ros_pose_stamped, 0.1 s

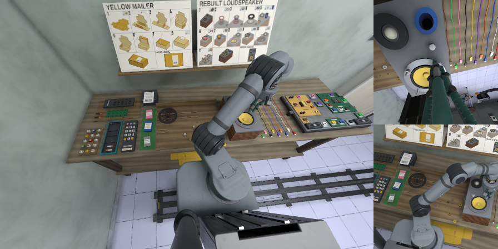R 466 -303 981, -1 0 -100, 50 -87 0, 12. Base. Camera 8 162 1613, 52 -5 -85, -10 -100 0
pose: {position: {x: 0.4664, y: -0.3032, z: 0.9809}, orientation: {x: -0.966, y: -0.258, z: 0.005, w: 0.001}}
gripper: {position: 0.0122}
base: {forward: 0.0000, left: 0.0000, turn_left: 0.000}

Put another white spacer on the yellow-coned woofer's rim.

pose: {position: {x: 0.4665, y: -0.3022, z: 0.9750}, orientation: {x: -0.966, y: -0.259, z: 0.004, w: 0.001}}
gripper: {position: 0.0074}
base: {forward: 0.0000, left: -0.0002, turn_left: 0.000}
